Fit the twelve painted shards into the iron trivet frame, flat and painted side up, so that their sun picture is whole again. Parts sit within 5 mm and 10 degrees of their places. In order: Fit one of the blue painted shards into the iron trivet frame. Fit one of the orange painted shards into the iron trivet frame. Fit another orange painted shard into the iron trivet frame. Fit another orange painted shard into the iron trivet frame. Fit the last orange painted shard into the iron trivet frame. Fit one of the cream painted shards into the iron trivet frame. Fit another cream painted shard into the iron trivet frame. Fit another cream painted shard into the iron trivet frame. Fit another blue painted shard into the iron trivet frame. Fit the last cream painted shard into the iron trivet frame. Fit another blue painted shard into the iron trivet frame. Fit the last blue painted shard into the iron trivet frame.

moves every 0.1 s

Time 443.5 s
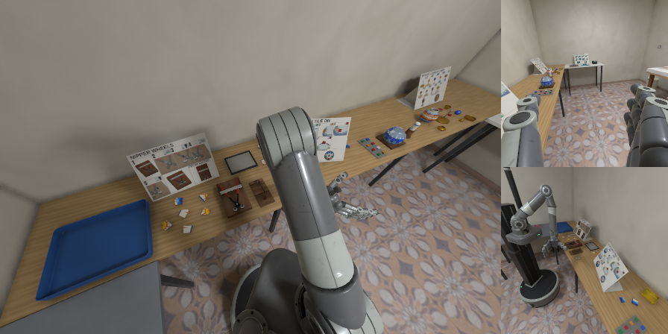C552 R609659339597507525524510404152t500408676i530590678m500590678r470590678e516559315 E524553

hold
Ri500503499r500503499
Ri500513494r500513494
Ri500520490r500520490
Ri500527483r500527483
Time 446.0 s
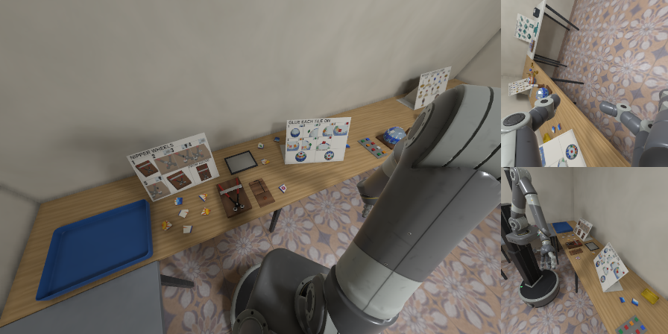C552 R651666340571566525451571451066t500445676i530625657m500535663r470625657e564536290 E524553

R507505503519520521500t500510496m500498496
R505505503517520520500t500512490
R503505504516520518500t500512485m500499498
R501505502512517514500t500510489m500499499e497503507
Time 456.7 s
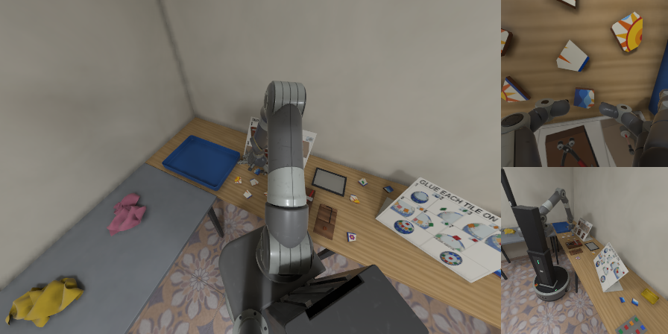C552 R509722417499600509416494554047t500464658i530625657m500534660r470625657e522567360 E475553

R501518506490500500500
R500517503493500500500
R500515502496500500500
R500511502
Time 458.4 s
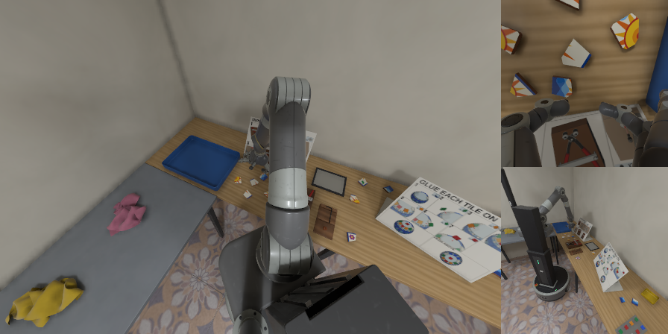C552 R511715415499599516417490555047t500464658i530625657m500534660r470625657e523561355 E475553

R516488470512503500500
R516497472509502500500
R512505478507502500500
R508511486504501500500
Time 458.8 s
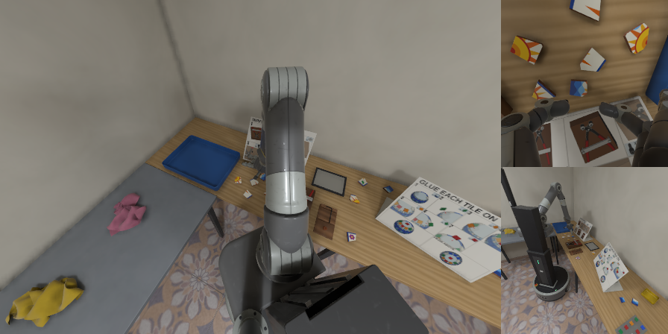C552 R517712405499595530419481555047t500464658i530625657m500534660r470625657e517554349 E475553

R504512493502500500500
R502507498
R501502500
hold
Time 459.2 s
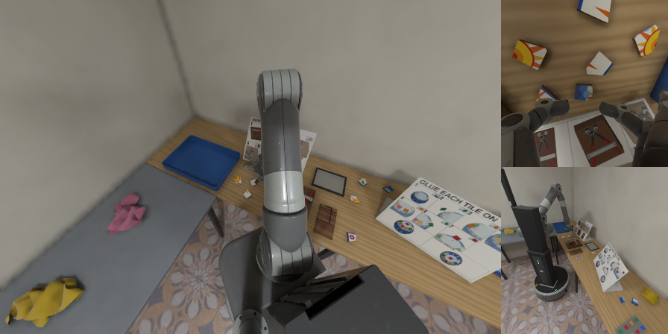C552 R519716402499594533419479555047t500464658i530625657m500534660r470625657e516556351 E475553

hold
R499502502497500499500
R499504503495500499500
R500507505493501500500
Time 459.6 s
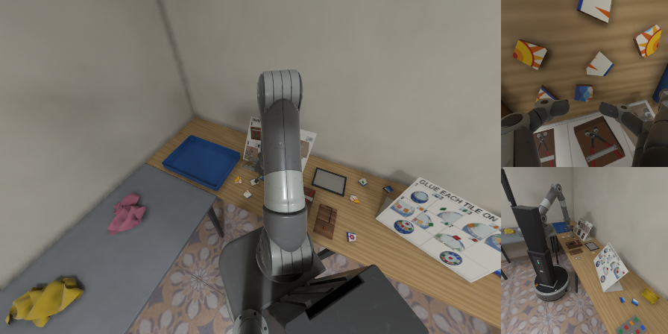C552 R519717402500596529419482556047t500464658i530625657m500534660r470625657e517557352 E475553

R501509506491501500500
R501512508488500500500
R500515509486500500500
R500515508487501500500
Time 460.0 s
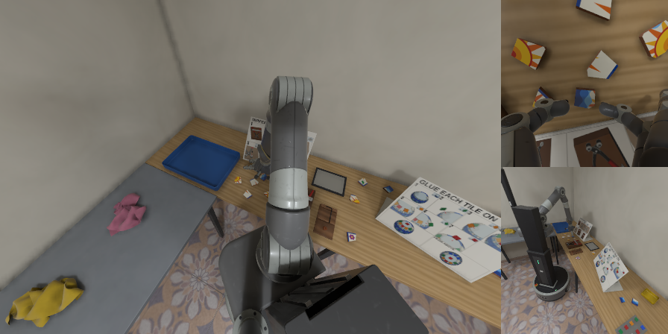C552 R519723405500599512419493559047t500464658i530625657m500534660r470625657e526564357 E475553

R499515506490500501500
R499514504493500501500
R500513502496500500500
R500510501
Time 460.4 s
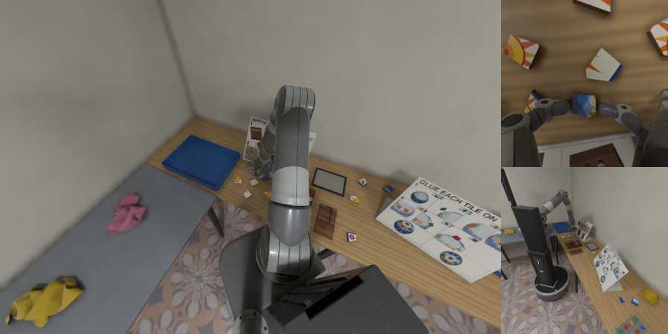C552 R519728407500600501420499559047t500464658i530625657m500534660r470625657e530572363 E475553

R500506500
R500502500500500500500
R500501500
hold
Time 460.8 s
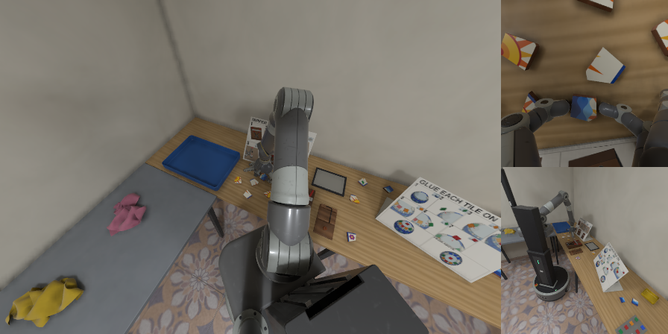C552 R519731407500600500419500559047t500464658i530625657m500534660r470625657e530574363 E475553

hold
Rt500503500m500496500
Rt500504500
Rm500496500
Rt500506500m500496500
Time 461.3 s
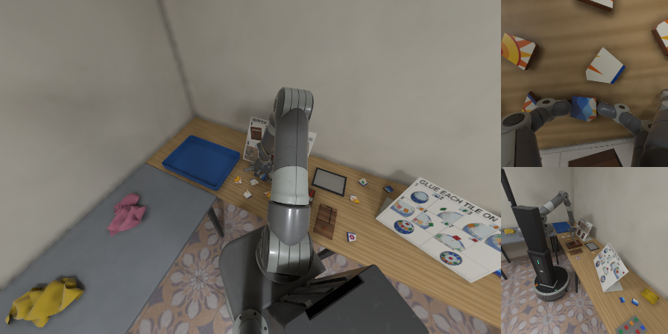C552 R519731407500600500419500559041t500467658i530625657m500530660r470625657e530574363 E475553

Rt500506500m500496500
Rm500496500
Rt500499500m500499500
Rt500502498i500497503m500494497r500497503
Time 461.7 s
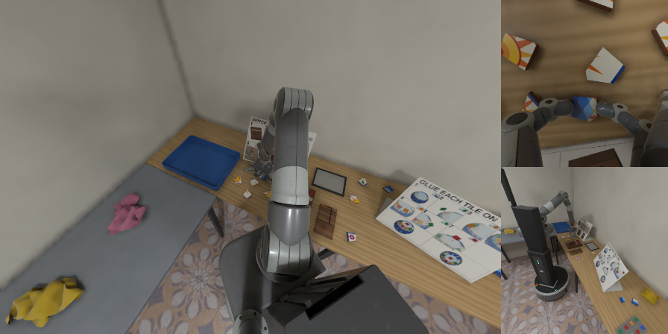C552 R519731407500600500419500559036t500469658i530625657m500528660r470625657e530573363 E475553

Rt500506497i500493506m500488495r500493506
Rt500509496i500493506m500485494r500493506
R500499500i500492506r500492506
R501493499t500510496i500492506m500484494r500492506
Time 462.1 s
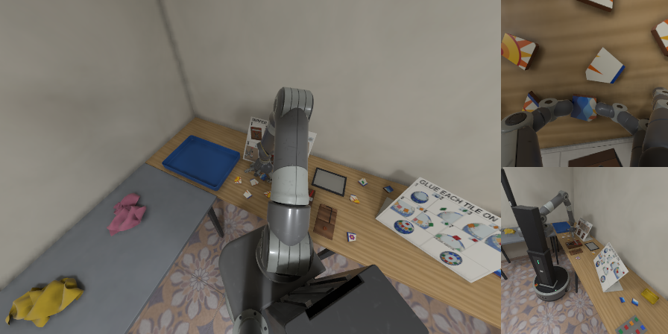C552 R519731407500600500419500559035t500469658i530618663m500528660r470618663e530573363 E475553

R501485496i500492506r500492506
R504476489502502500500i500492505r500492505
R507472481504504500500i500492505r500492505
R512474474506506500500i500492505r500492505
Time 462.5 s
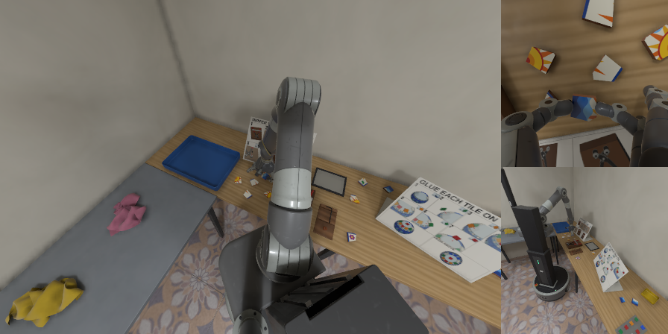C552 R521720401500600505422497562035t500469658i530606670m500527660r470606670e530564357 E475553

R516479469508509500500i500492505r500492505
R520484468508511501500
R524487470508513501500
R529490471508515500500
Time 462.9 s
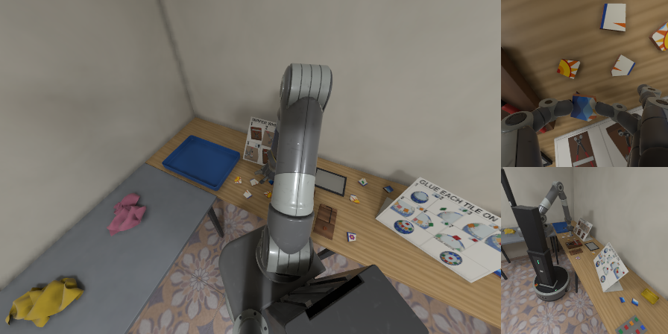C552 R531713388501598518435487575035t500469658i530600675m500527660r470600675e529552346 E475553

R532492472508516500500
R537494476507518500500
R544495479506520500500
R548497483505520500500
